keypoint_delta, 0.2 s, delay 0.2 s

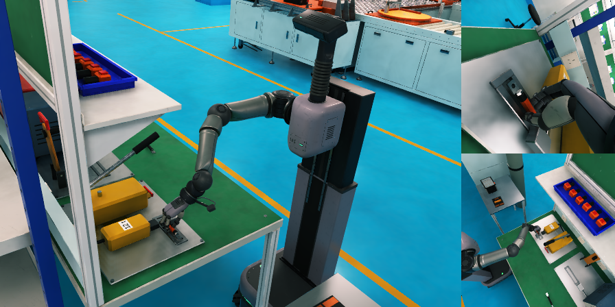R -149 925 1116, -19 97 12, -79 -8 -61, 14, tips 13 25 105, 20 52 106, 5 52 105, -8 37 47. Camera 956, 3 49 87, 100 -7 0

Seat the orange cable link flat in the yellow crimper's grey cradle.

R500500500508501506492499494t500495500i500506500m500504500r500497506
